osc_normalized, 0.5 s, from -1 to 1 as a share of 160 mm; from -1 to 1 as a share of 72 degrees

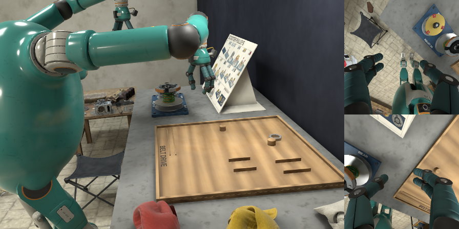R 496 -303 130, 1 1 -100, -5 -100 -1, 54, tips 0 -38 146, 12 33 147, -12 33 147. L 484 147 284, -1 1 -100, 0 -100 -1, 79, tips 0 49 146, 12 -48 147, -12 -48 147. Base. Camera -317 -1100 441, 60 72 -34, 75 -66 -7

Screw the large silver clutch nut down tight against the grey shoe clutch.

[0.023, -0.693, -0.164, 0.000, 0.001, 0.131, 0.27, 0.000, 0.000, -0.003, 0.000, 0.001, -0.003, 0.000, -0.002, -0.003, 0.000, 0.000, 0.000, 0.000, 0.000, 0.000, -0.26, 0.000, 0.000, 0.000, 0.000, 0.000, 0.000, 0.000, 0.000, 0.000, 0.000, 0.000, 0.000]
